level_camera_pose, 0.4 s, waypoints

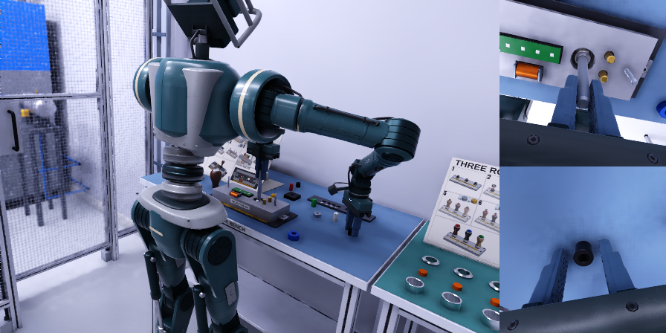R 378 521 1038, -1 100 0, -17 0 98, 36. L 72 405 1178, 0 100 0, 77 -1 -64, 13. Base. Camera 540, 2 30 95, 100 -8 0
R594630509499600500483500598036 L518601544500600500577499436013 B500500500

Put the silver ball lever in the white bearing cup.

R594630509500600500482500598000 L518601544501600500577499436028
